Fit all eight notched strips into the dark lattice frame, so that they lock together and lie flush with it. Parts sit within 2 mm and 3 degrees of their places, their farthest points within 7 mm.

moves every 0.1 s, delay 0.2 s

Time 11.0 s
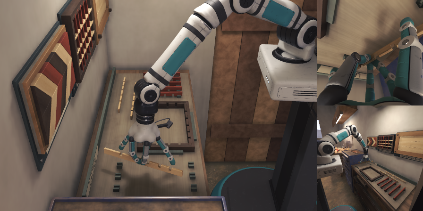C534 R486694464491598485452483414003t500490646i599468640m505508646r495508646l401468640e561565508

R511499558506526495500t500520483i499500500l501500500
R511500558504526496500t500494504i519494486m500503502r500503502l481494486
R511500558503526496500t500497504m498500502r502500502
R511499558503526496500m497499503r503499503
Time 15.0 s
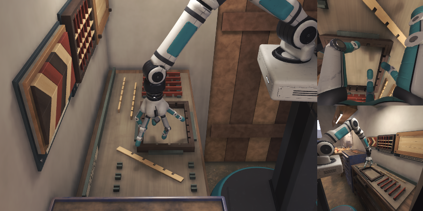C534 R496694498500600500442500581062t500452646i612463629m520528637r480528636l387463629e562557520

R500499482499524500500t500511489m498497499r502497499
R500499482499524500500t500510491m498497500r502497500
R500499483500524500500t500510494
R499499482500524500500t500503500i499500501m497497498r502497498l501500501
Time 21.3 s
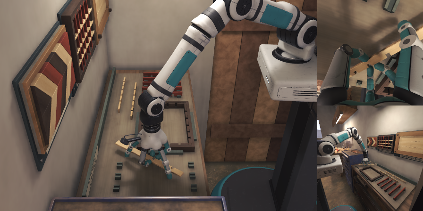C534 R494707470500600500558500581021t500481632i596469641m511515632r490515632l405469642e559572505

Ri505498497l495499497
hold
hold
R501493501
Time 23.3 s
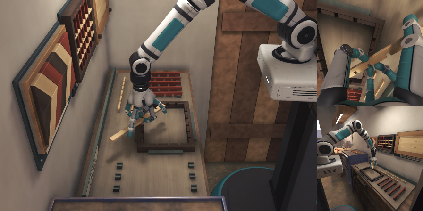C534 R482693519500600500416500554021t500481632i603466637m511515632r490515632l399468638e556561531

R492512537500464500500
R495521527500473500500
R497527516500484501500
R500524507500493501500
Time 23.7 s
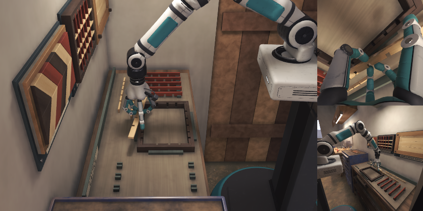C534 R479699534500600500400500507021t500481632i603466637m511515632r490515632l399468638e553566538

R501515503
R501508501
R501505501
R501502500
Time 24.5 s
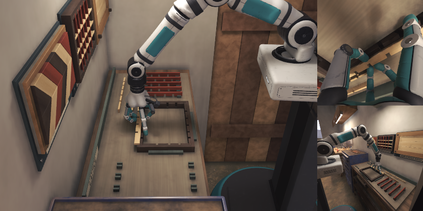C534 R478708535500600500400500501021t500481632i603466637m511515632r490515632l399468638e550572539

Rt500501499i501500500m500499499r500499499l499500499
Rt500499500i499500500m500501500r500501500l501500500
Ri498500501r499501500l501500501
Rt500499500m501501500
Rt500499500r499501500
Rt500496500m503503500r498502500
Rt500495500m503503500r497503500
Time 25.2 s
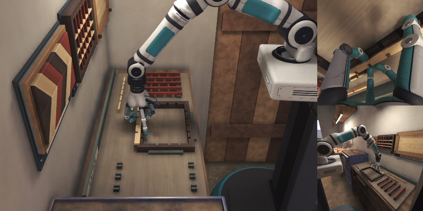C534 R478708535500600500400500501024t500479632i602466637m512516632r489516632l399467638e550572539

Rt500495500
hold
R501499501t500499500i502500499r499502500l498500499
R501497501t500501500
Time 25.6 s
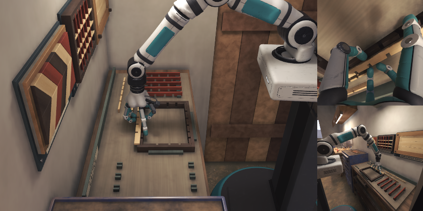C534 R478708535500600500400500501033t500474632i603466637m514519632r487519632l399467638e550572539

R501495501i504499497m500501500l495498497
R501490501t500501500i505498496l494498495
R501486501t500500501i506498495r499500501l493497494
R501481501i506498495
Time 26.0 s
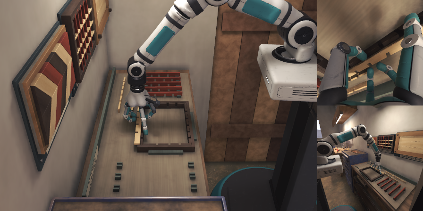C534 R478706535500600500400500501033t500475632i606465635m514520632r486520632l393466635e550570539

R501480501l495498495
R501486501l495498495
Rl495498495
Ri501500499
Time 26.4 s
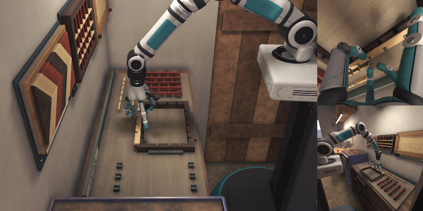C534 R478699535500600500400500501034t500475632i612463630m514520632r485520633l392465634e553566539

hold
Rm501501501l496499497
Rt500492506m505507507r496506506
Rt500475515m517523516r484522515
Rt500453516m528538516r472538516l498499498
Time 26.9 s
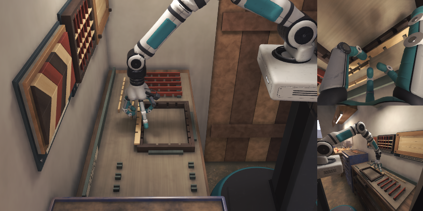C534 R478699535500600500400500501037t500474634i612463629m515521634r485521634l389464631e553566539

Rt500449509m532544508r467545508
Rt500460500m523531500r477532500
Rt500477496m514519496r486519496
hold
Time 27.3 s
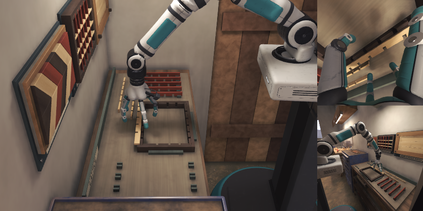C534 R478699535500600500400500501144t500420649i613463629m547565649r453565649l387463629e553566539

Rt500496499m503504499
hold
hold
Rt500507500m498498500r502498500
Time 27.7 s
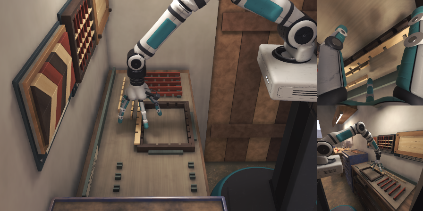C534 R478699535500600500400500501158t500410646i613463629m553573647r447572647l387463629e553566539

R501498500t500511500m496495500r504495500
Rt500512500m495493500r505493500
Rt500510500m494492500r506492500
R501499501t500507500m494491500r506492500
Rt500505500m494491500r506491500
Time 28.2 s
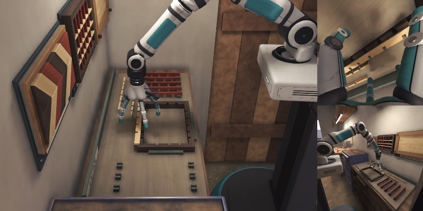C534 R478699535500600500400500501146t500421647i613463629m549567647r452566647l387463629e553566539

Rt500504500m494491500r507491500
Rt500505500m494491500r507491500
Rt500506500m493491500r507491500
Rt500507500m493491500r507491500
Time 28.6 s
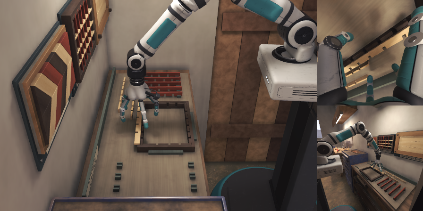C534 R478699535500600500400500501125t500428647i613463629m541556647r459556647l387463629e553566539

Rt500507500m493491500r507491500
Rt500508500m493491500r507490500
Rt500508500m493491500r507490500
Rt500508500m493490500r507490500
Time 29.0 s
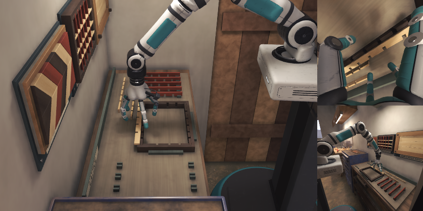C534 R478699535500600500400500501102t500436647i613463629m533546647r467546647l387463629e553566539

Rt500508500m493490500r507490500
Rt500509500m493490500r507490500
Rt500510500m493490500r507490500
Rt500511500m493490500r507490500
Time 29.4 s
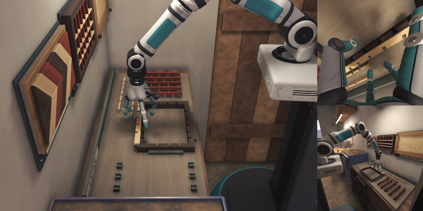C534 R478699535500600500400500501077t500446647i613463629m526535647r475534647l387463629e553566539

Rt500511500m493490500r507490500
Rt500512500m493491500r504495500
Rt500512500m496495500r504495500
Rt500512499m497496499
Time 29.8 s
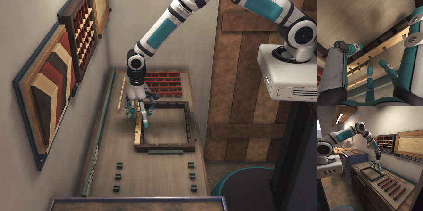C534 R478699535500600500400500501050t500459647i613463629m518524647r483523647l387463629e553566539

Rt500511499
Rt500504498i499500501m497495498r503495498
Rt500510495i495502504m493490495r507490494l503501502
Rt500501501i501500500m500500501r500500499l500501500
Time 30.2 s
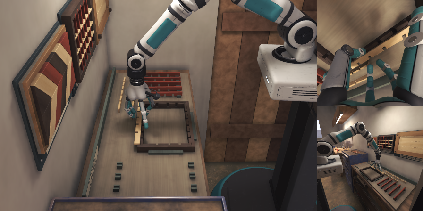C534 R478699535500600500400500501034t500473646i613463629m514519647r486520647l387463629e553566539

Rm502503501r498502501l499500499
Rt500498503
Rt500504498i499500501m498497498r502497499l501500501
Rt500501500i501500500m501501500r499501501l500499500
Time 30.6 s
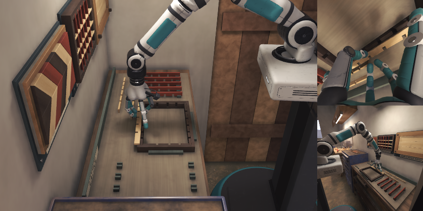C534 R478699535500600500400500501029t500476646i612464630m513517646r487517646l388464630e553566539

R501498501l500500499
Rl499500499
R501497500
Ri501499499r500501500l497499497
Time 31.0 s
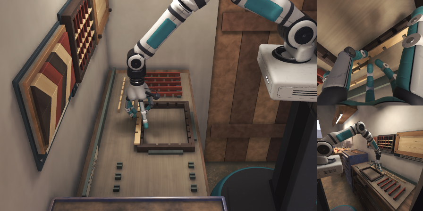C534 R478699535500600500400500501030t500477646i613464630m513518646r487518646l388463629e553566539

R501497500
R501498500l497499497
R501498500
R501498499500500499500
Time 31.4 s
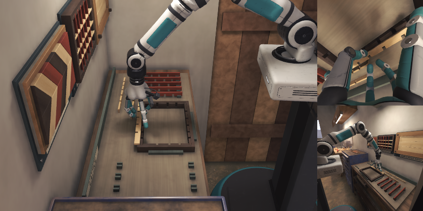C534 R478698535500600500400500501031t500476647i612463630m514519646r486519647l388464630e553565539

R501498499
R501499499
R501499499
R500499498500500499500
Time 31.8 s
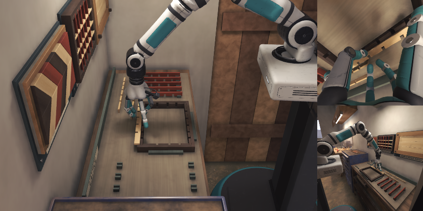C534 R478698534501600500400501501031t500476647i613463629m514519646r486519647l389464630e553566538

R500499498500500498500
R501499498500500498500
R501499499500500498500
R501499499500500497500
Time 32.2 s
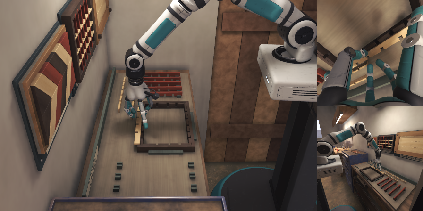C534 R478698533503600500400503501031t500476647i613463629m514519646r486519647l389464631e552567538

R501499498499500497500
R501499498499500497500
R501499498500499497500
R500499498500499496500
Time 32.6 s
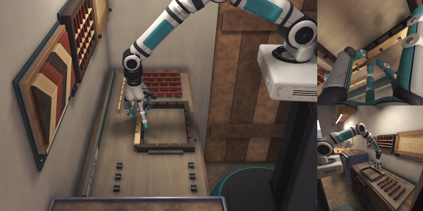C534 R478698532507600500400507501031t500476647i613463629m514519646r486519647l389464631e551569537

R501499499500500496500
R500499499500501497500
R500499499500500497500
R501500499500500497500
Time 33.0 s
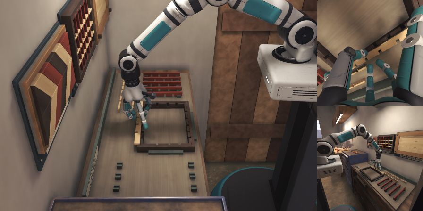C534 R478698531512599500401512500031t500476647i613463629m514519646r486519647l389464631e550571537

R501500500500500497500
R501500500500500497500
R501500500500500497500
R501500499500500498500
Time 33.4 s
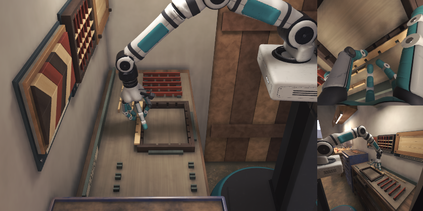C534 R478698531517599500401517500031t500476647i613463629m514519646r486519647l389464631e549574537

R501501500500500498500
hold
R501500501
R501500500
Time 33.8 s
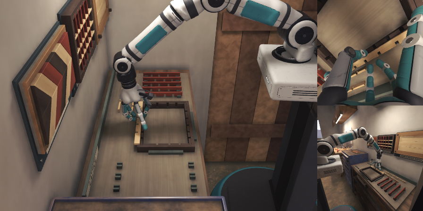C534 R478699530520598500402520500031t500476647i613463629m514519646r486519647l389464631e548577536

hold
R501500501
hold
hold
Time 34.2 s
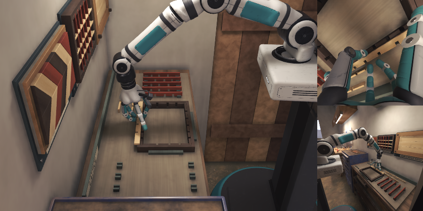C534 R478699530520598500402520500031t500476647i613463629m514519646r486519647l389464631e547577536

R501500501500500499500
R500503500500500498500
R500508500500501496500
R500510501500501494500
R499510501499500492500
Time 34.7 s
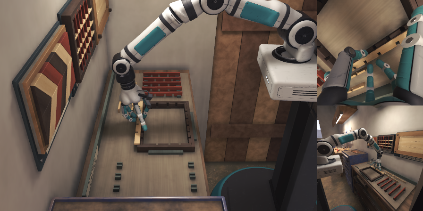C534 R478701530523597500403523501031t500476647i613463629m514519646r486519647l389464631e546580536

R500509501499500491500
R501507501500500491500
R501504501500500493500
R501502500500500495500
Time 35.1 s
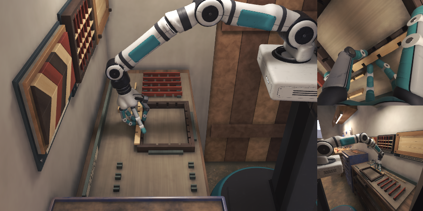C534 R478705530534594499406534501031t500476647i613463629m514519646r486519647l389464631e543593536

R501500501500500497500
hold
R502499501
hold
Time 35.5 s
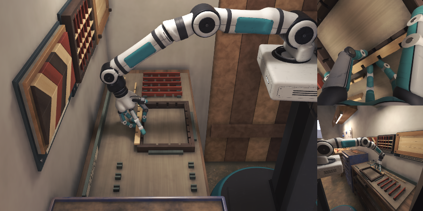C534 R478706530541591500409541501031t500476647i613463629m514519646r486519646l389464631e542599536

Rt500502500m499500500r501499500l499500499
Rt500505500m498497500r503496500
R502498501
R503498501m498497500r502497500l498499498
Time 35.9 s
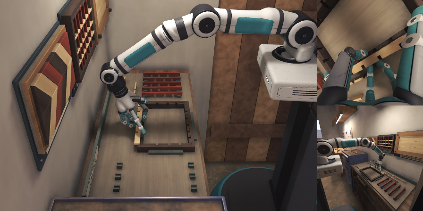C534 R478706530541591500409541501029t500478647i613463629m513519646r487518647l389464631e542599536

R503498501t500503499r501498499
R503498500t500507497i498501502m497496498r503495497l500500499
Rt500511494i494502505m495493496r506492495l504501503
Rt500508496i493503506l507502506
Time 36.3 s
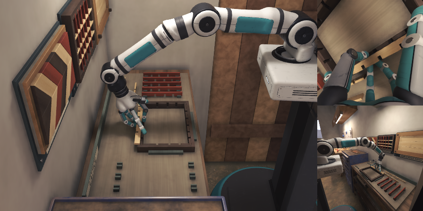C534 R479706530541591500409541501021t500483646i613463629m511516646r489515646l389464631e542597536

Rt500504498i494502505m498497498r503496498l506502505
Rt500499501i494502505m500499500r500498500l504501503
Ri494502505m501501501r499499500l503501502
R502498501t500501500i494502504m500499500r500498500l501500501
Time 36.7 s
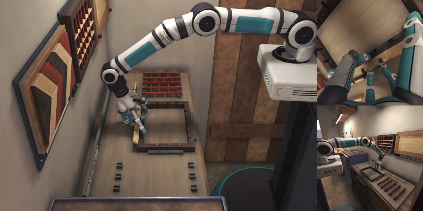C534 R479706530541591500409541501010t500489643i605466635m508511643r493511644l397466638e542597536

R500497501t500510494i497501502m494493495r505491495l499500499
R499496501t500519487m489485489r510484488l500500499
R499495501500500502500t500520485i496501502m488484487r512483486l501501501
R502495501500500504500t500512490i495502503m491488490r510486488l505502503
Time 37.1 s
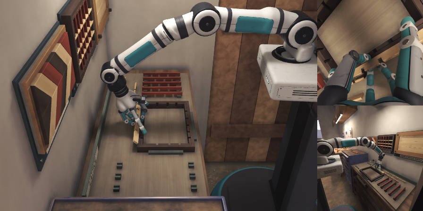C534 R478705530540591500409540501000t500496639i600468639m506508642r494508643l399467639e542597536

R502495501500500509500t500512491i494502503m490489490r511487489l507502504
R503496501500500512500t500511492i494502503l503501502
R505495501500500516500i495502503l504501502
R506495501500500518500i495501502m490489491l504501502
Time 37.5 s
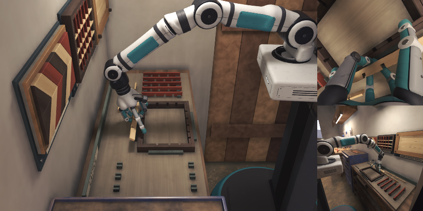C534 R478704530530595500405530501000t500497638i594470643m506506641r494506642l404469642e544586536

R505494501500500518500t500489508i520493486m503506505r498505504l483495487
R504495500500500515500t500490508m501504505
R503497500500500510500t500497502i517495489m498500500r502499499l486495489
R503498501500500506500t500513491i501500499m491490492r509489491l500500499
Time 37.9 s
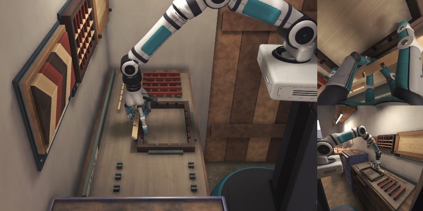C534 R479702530505600500400505501005t500491644i606465636m508509644r493508645l394466635e551570536

R503500501t500517489i495502504m491488490r510487490l506502505
R504500501t500509495i494502505m493493495r507492495l506502505
R504502500t500505497i494502505m495496496r506494496l506502505
R502502500t500503499i494502505m496499499r506494496l506502504
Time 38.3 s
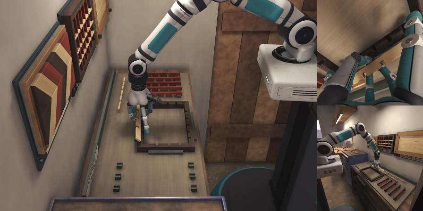C534 R480702530500600500400500501000t500497640i606466635m505503641r494506643l394466635e552567536

Rt500502499i494502504m497501500r505495497l506502504
Rt500501499m498501500r504497497l507502504
Rt500499500i498500501m498502501r504498498l507502504
Rt500498502i496501502m499504502r502499499l507502504
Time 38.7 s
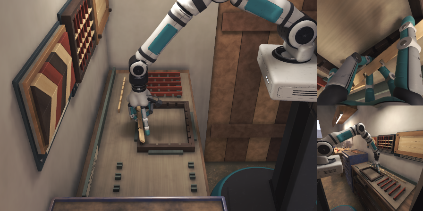C534 R481703530500600500400500501000t500496642i599468640m506503642r493506644l401468640e552567536

Rt500498502m500504502r502500500l505502503
R501499501t500496502i501500499m500505502r501501500l498499499
Rt500493502i511497492m502506502r499504501l488496492
Rt500491502i513496491m503507502r497506501l481494487
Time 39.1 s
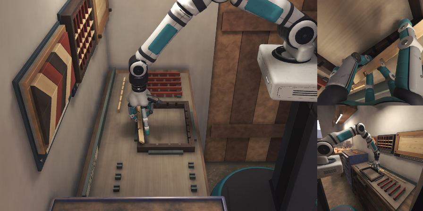C534 R481703530500600500400500501002t500493644i596469642m507506644r493507645l407470643e552567536

Rt500493502i512496491l483495487
Ri509497493m502503501
hold
Rl496499496
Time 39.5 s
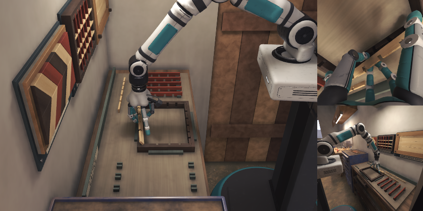C534 R481703530500600500400500501016t500484646i610464632m510513646r491513646l389464631e552567536

Rl496498496
hold
hold
hold
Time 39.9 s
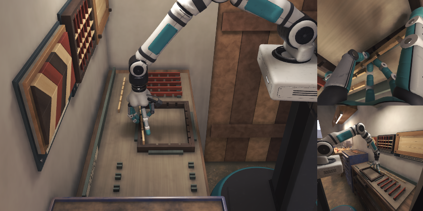C534 R481703530500600500400500501017t500483647i611464631m510513646r490513646l389464631e552567536

hold
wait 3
R502495502500494501500
R503491505500489501500
R502492511500492500500
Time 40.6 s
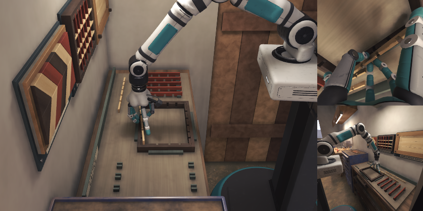C534 R481703530500600500400500498017t500483647i611464631m510513646r490513646l388463630e552567536

R500496516
R499498518
R499499517
R500499513
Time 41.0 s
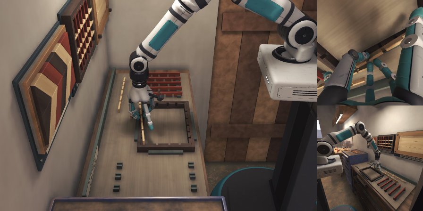C534 R481701536500600500400500491017t500483647i611464631m510513646r490513646l388463630e553566539

R501499509
R501499504
hold
hold
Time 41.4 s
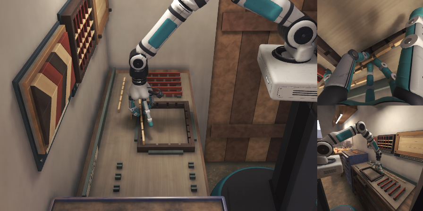C534 R480701540500600500400500491017t500483647i611464631m510513646r490513646l388463630e553566541

R501500501t500502500m499500500r501499500l499500499
R501501501t500505500m497497500r503497500
hold
Rt500505500m498497500r503496500
Rt500505500m498496500r503496500
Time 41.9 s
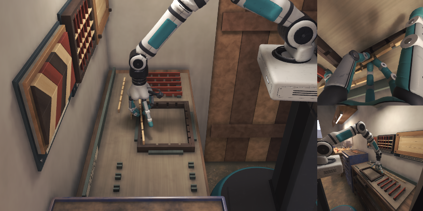C534 R480701540500600500400500491011t500487647i611464631m508511646r492511647l389464631e552566541

R501497500t500501500m497496500r503496500
R501492501t500502499m499499499r501498499
R502486500499498500500t500513492i499500500m494492493r507491493l500500499
R505480499499491500500t500524483i497501503m488484486r512484486l502501502
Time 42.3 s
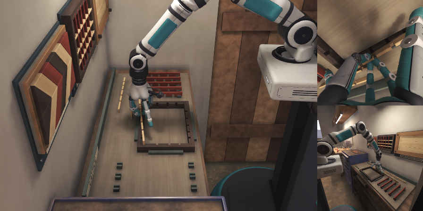C534 R480700540500600500400500491008t500488648i611464631m507510648r493509648l389464631e553565541

R510478497500481500500t500530476i494502505m485479481r516479480l505502504
R515484493500468500500t500528478i494502505r514479482l506502505
R521493491500457500500i494502505r514479482l506502505
R523499490500451500500i494502504l506502505
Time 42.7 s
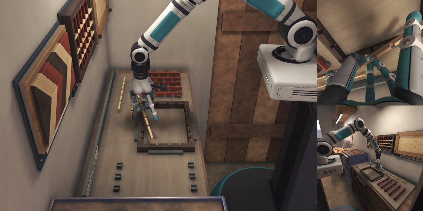C534 R484693538500600500407500464004t500491646i606466636m506509645r495509646l394466635e557559540

R524499490500449500500i496501503l504501503
R524499489500449500500
R524499489500449500500
R524499490500449500500
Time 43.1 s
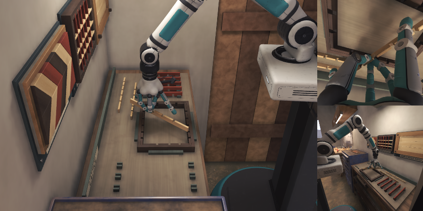C534 R494693533500600500456500410004t500491646i599468641m506509645r495509646l399467639e561553538

R524499490500450500500
R524499490500450499500
R523499490500449500500
R524499490500449500500
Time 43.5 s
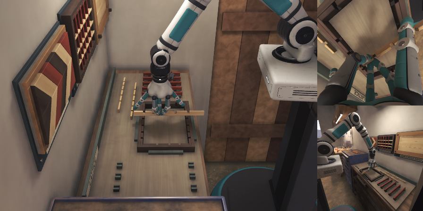C534 R504693528500600500529500404004t500491646i600467640m506509645r495509646l400467640e566549535

R524499489500449500500
R524499489500450500500
R522501490500451500500
R520505492500458499500
